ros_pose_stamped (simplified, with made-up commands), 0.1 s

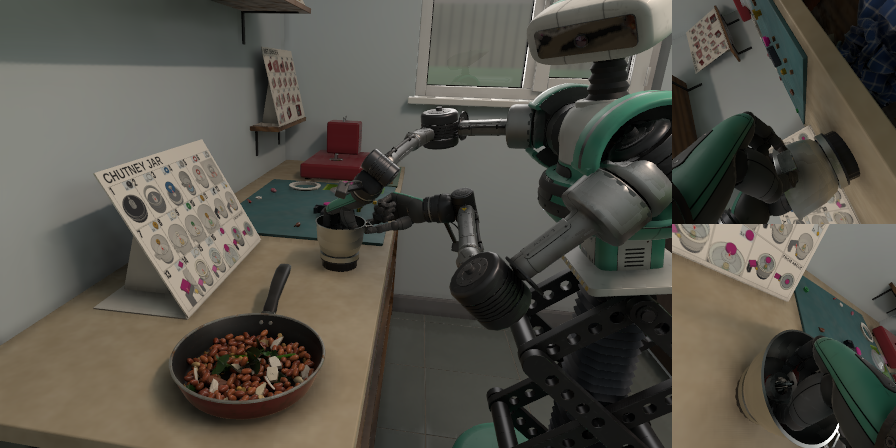R 548 -75 857, -4 -8 -100, 84 -54 1, 24, tips 16 20 124, 16 74 125, 7 45 62, -10 42 56, -22 42 51. L 483 -99 892, 87 40 -30, -42 91 0, 12, tips 15 -28 124, 15 -65 125, 7 -45 63, -10 -43 56, -22 -41 51. Base. Camera 394 934 1244, 15 -94 -32, -98 -17 3
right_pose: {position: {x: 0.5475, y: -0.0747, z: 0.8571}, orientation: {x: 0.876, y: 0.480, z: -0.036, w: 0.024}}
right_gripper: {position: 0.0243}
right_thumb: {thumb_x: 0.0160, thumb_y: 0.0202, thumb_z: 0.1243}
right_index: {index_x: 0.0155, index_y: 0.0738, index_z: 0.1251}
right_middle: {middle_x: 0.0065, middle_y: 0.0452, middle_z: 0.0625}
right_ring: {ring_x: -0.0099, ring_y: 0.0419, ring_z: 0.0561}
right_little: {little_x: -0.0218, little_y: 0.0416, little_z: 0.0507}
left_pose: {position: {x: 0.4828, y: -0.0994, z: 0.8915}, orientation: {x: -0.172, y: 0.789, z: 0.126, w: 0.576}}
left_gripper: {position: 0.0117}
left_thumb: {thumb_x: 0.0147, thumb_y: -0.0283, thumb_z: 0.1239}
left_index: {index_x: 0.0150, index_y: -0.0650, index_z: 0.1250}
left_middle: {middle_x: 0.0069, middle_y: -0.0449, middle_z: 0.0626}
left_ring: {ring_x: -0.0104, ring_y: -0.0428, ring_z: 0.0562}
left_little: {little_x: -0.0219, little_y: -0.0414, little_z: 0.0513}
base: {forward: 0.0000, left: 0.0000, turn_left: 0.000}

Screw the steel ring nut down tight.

right_pose: {position: {x: 0.5472, y: -0.0759, z: 0.8563}, orientation: {x: 0.771, y: 0.635, z: -0.035, w: 0.026}}
right_gripper: {position: 0.0250}
right_thumb: {thumb_x: 0.0160, thumb_y: 0.0187, thumb_z: 0.1243}
right_index: {index_x: 0.0154, index_y: 0.0735, index_z: 0.1251}
right_middle: {middle_x: 0.0065, middle_y: 0.0447, middle_z: 0.0645}
right_ring: {ring_x: -0.0104, ring_y: 0.0414, ring_z: 0.0569}
right_little: {little_x: -0.0218, little_y: 0.0416, little_z: 0.0517}
left_pose: {position: {x: 0.4827, y: -0.0993, z: 0.8915}, orientation: {x: -0.173, y: 0.789, z: 0.127, w: 0.576}}
left_gripper: {position: 0.0000}
left_thumb: {thumb_x: 0.0193, thumb_y: -0.0642, thumb_z: 0.1079}
left_index: {index_x: 0.0217, index_y: -0.0303, index_z: 0.1085}
left_middle: {middle_x: 0.0069, middle_y: -0.0444, middle_z: 0.0629}
left_ring: {ring_x: -0.0106, ring_y: -0.0431, ring_z: 0.0561}
left_little: {little_x: -0.0215, little_y: -0.0414, little_z: 0.0513}
